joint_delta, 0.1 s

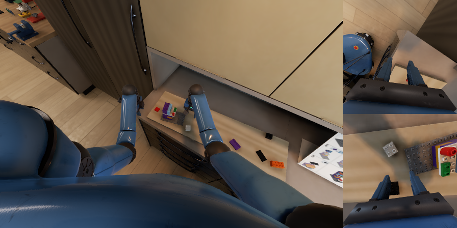R joints -24 30 69 1 -99 33, 562 -2 839, -1 0 -100, 17 99 0, 52. L joints 16 13 91 2 -100 -106, 517 332 824, 8 -2 -100, 100 0 8, 41. Torso joints 686. Base. Camera 95 16 1596, 50 12 -86, 23 -97 0

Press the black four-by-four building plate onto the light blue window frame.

R548543405494557494527 L500500500500500500500 B500500500
